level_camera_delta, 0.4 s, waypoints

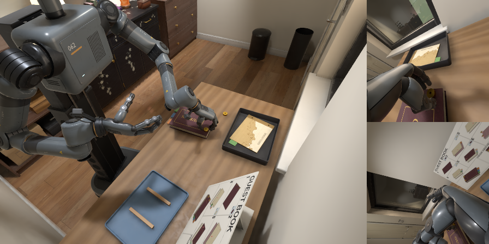R -149 449 481, 66 -21 72, 74 38 -56, 96, tips 17 -13 122, 29 106 123, 6 107 125, -18 107 121. L 75 761 659, -4 100 -2, -100 -4 -7, 33, tips 17 -22 124, 26 -71 124, 6 -72 124, -13 -40 66. Camera 812, -4 73 68, 100 5 0

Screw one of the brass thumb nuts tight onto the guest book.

R500500500 L501502499502405502499t500500500i500500500m500500500r500500500
